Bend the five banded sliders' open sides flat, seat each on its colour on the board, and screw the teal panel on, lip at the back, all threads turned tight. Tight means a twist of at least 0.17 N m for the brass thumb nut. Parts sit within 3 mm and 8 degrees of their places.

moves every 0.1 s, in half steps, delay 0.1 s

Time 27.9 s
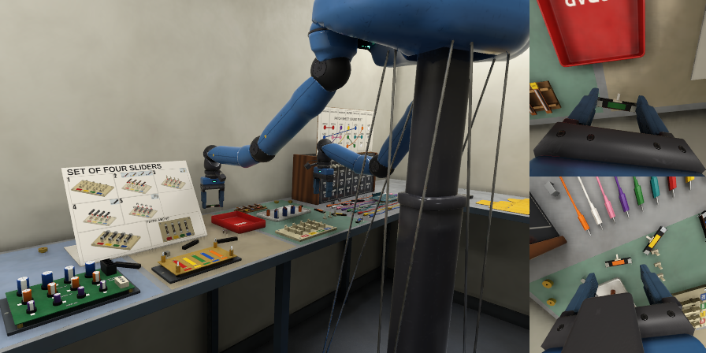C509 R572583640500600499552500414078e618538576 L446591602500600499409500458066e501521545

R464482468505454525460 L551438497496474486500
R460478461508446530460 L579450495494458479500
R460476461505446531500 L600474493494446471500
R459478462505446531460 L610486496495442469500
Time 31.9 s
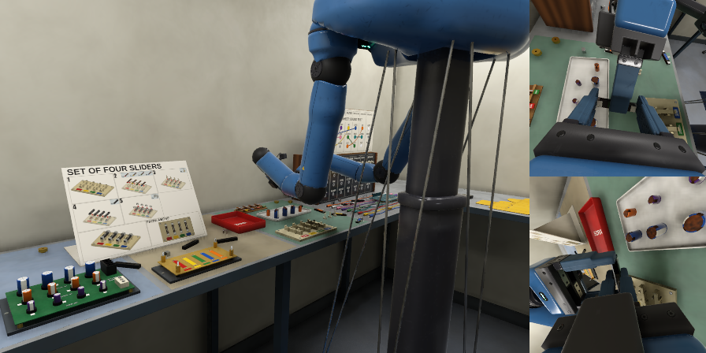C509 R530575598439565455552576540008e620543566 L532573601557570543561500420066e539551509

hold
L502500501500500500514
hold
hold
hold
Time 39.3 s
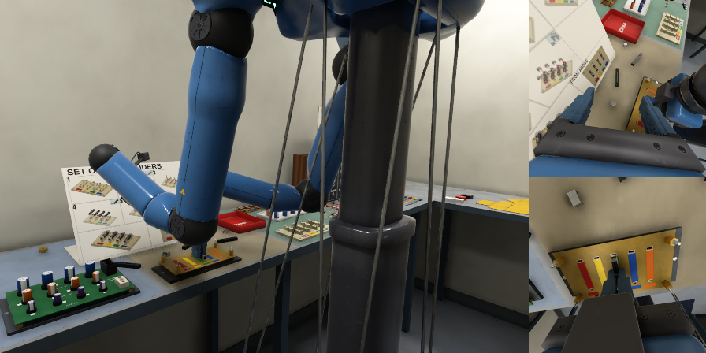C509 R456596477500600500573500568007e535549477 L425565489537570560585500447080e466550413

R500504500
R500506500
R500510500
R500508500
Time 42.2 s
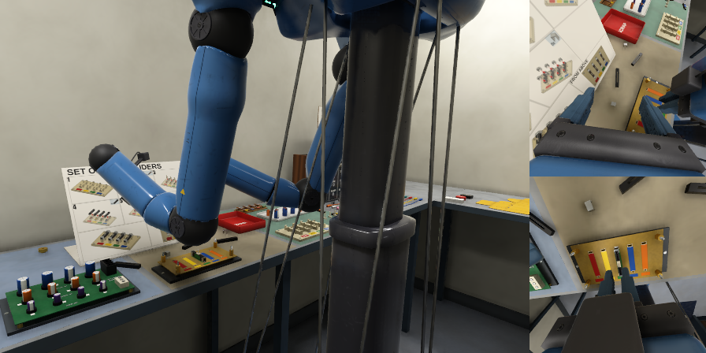C509 R455583477496600499573503568016e534548477 L425565489538570560585500447080e466550413

B500496500
B500487500
B500477500
R505498506 B500467500
B500458500
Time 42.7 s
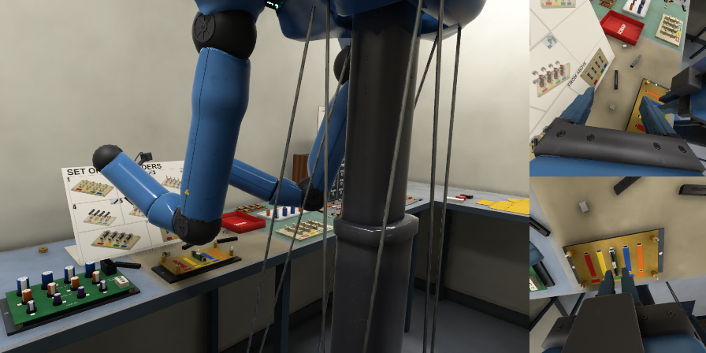C509 R459583481497600500573502569016e540548484 L429565493538570561585500447080e473550419

B500451500
B500447499
B500443499
B500442500
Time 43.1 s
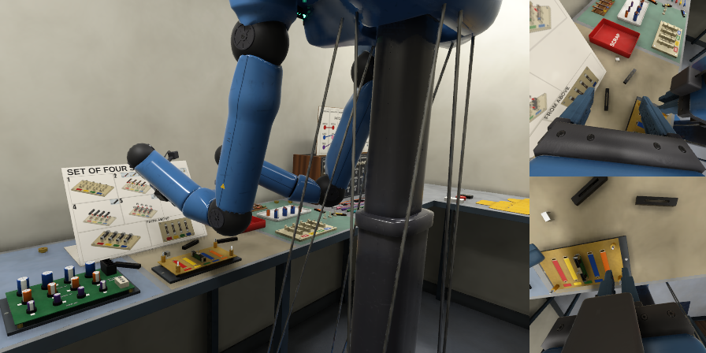C509 R477583498496600499573503568016e557548500 L447565510538570560585500447080e490550435

B500442500
B500444500
B500448500
B500454500
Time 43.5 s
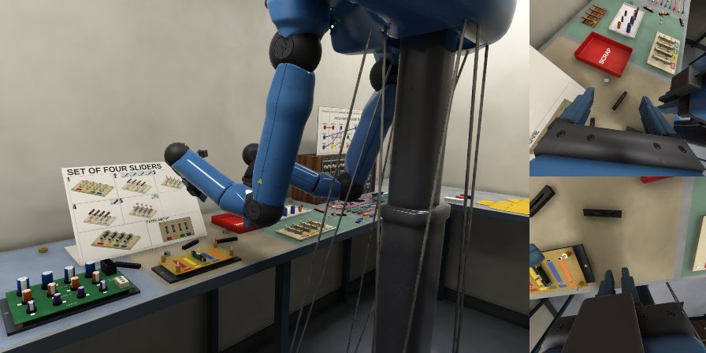C509 R495583515496600499573503568016e576548517 L465565528537570560585500447080e508550453

B500461500
B500470500
B500479500
B500489500
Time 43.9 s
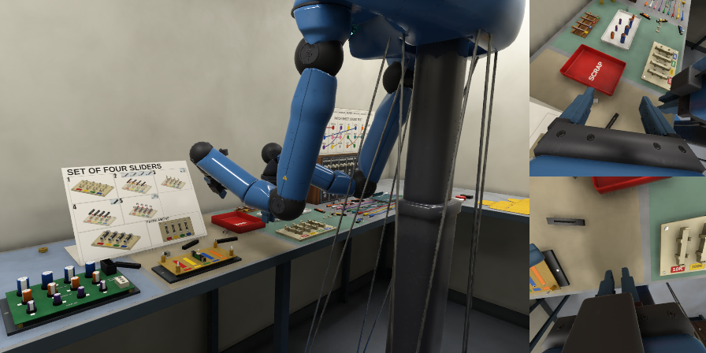C509 R508583527496600499573503568016e586548527 L478565539537571560585500447080e519550462

B500495500
B501490499
B503478499
B505465500
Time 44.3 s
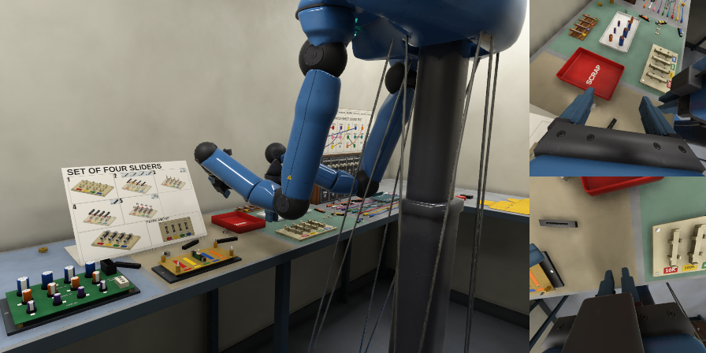C509 R509583529497600500573502568016e590548531 L479565541538570561585500447080e522550467

B507455500
B508447499
B508441499
B508439499
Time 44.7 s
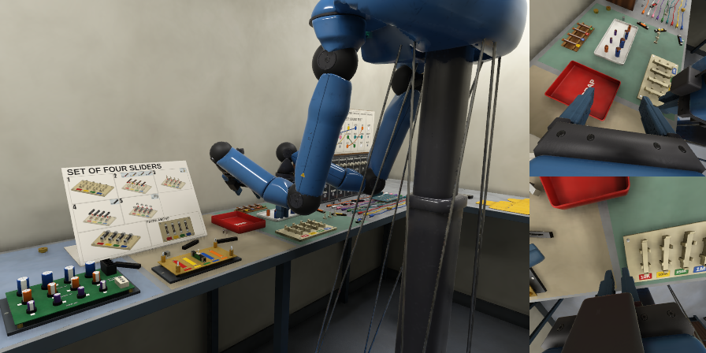C509 R523583547496600499573503568016e604548549 L494565559538570560585500447080e536550485

B508438499
B508440499
B508442500
B508447500
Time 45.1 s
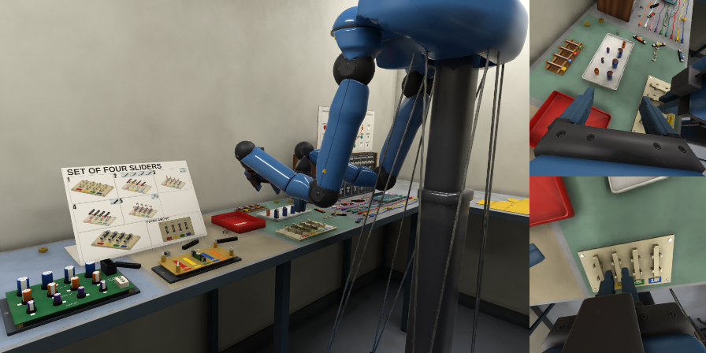C509 R543583571496600499573503568016e622548570 L513565583538570560585500447080e554550506

B507454499
B505463499
B504474500
B502486500
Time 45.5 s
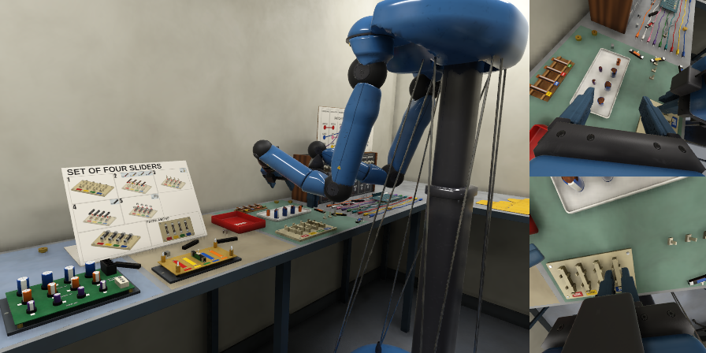C509 R554583584496600499573504568016e633548584 L524565597538571560585500447080e565550520

hold
hold
hold
hold
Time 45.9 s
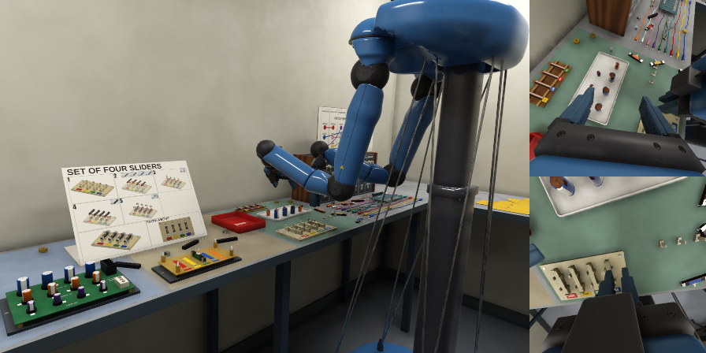C509 R554583585496600499573503568016e633548585 L525565597538570560585500447080e565550520

hold
hold
hold
hold
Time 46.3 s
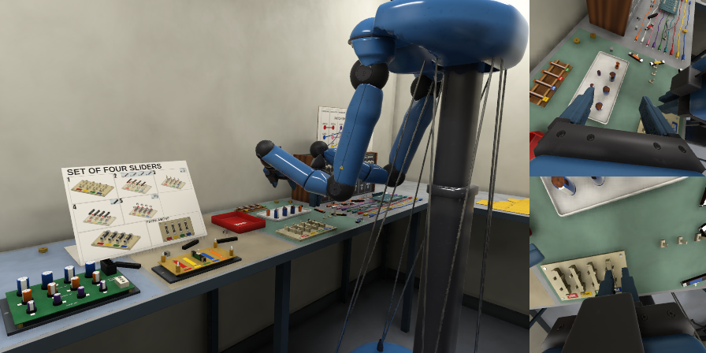C509 R555583586496600499573503568016e633548585 L525565598538570560584500447080e565550521

hold
hold
R543500511501494504540
R585500524502486507540
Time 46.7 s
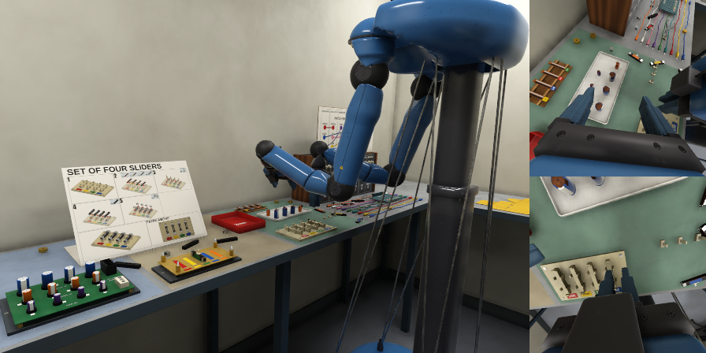C509 R558583586495600500572504569016e637549585 L524565597538570560585500447080e565550521

R603498527502484507540
R603498527501486504540
R599500526502486501540
R597500523502484499530
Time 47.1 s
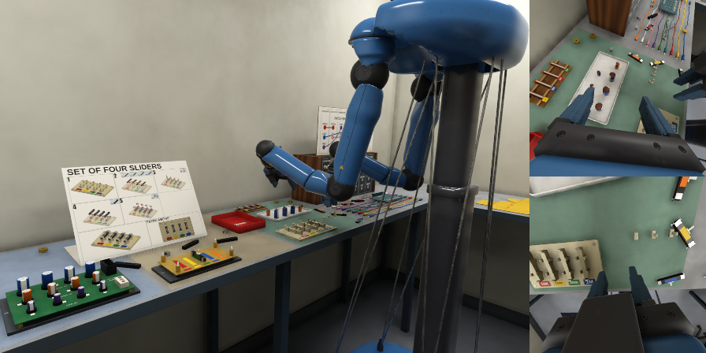C509 R581583592491600500563506577062e660552584 L525565598538570560584500447080e565550521

R597500523503484497500
R599504526504486493500
R595514525501486490500
R582526521500488487500
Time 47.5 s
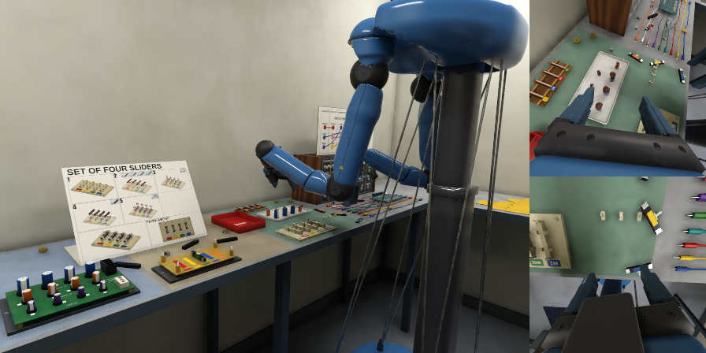C509 R600583597495600501555502583077e679550580 L525565598538570560585500447080e565550521

R549544511499494489500
R518554503
R502538501
hold
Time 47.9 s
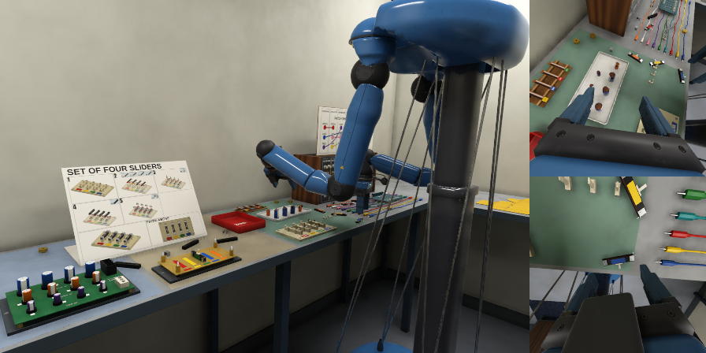C509 R609594599500600500552500586077e685548577 L525565598538570560585500447080e565550521

hold
hold
R500500500500498500500
R500500500
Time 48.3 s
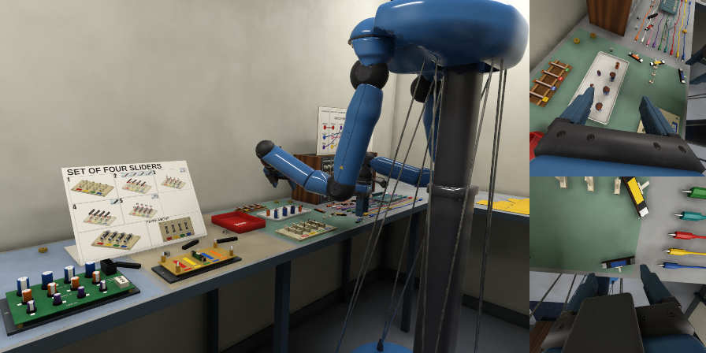C509 R609594599500600500551500586077e685548577 L525565598538570560585500447080e565550521

R500504500
R502514501
R501524502
R501526502
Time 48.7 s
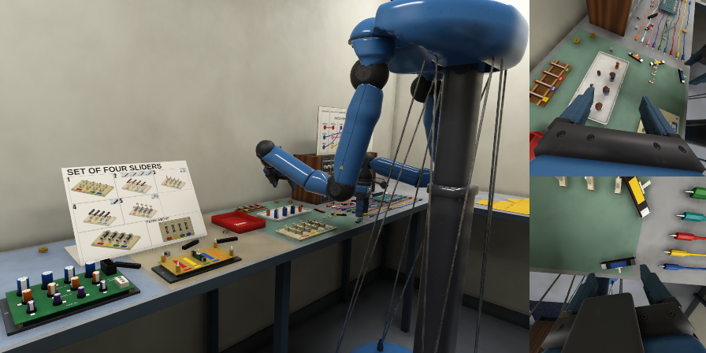C509 R609596599500600500551500586077e685548577 L525565598538570560585500447080e565550521

R502524501
R502524501
R502518501
hold
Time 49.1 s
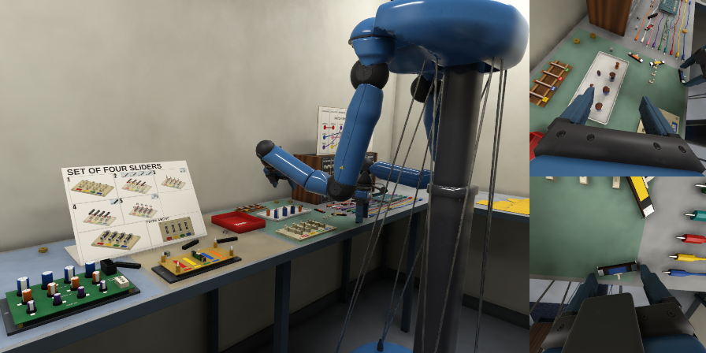C509 R609602599500600500551500586077e686548576 L525565598538570560585500447080e565550521

R500502500
R500500500502500501460
R500500500502500501460
R500498500500500500460
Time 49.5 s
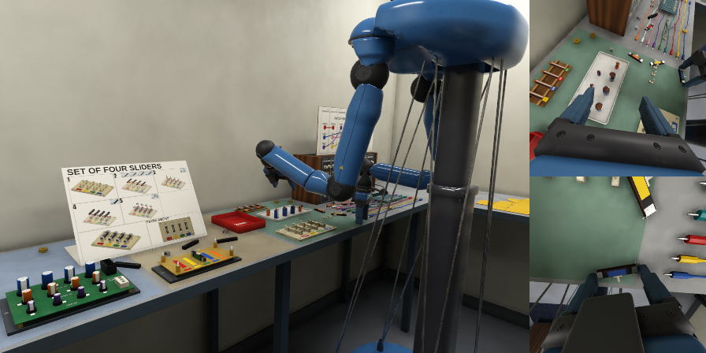C509 R609602599500600501551499586077e686548577 L525565598538570560585500447080e565550521

hold
R500500500500500500490
R500500500500500500490
R500500500500500500490
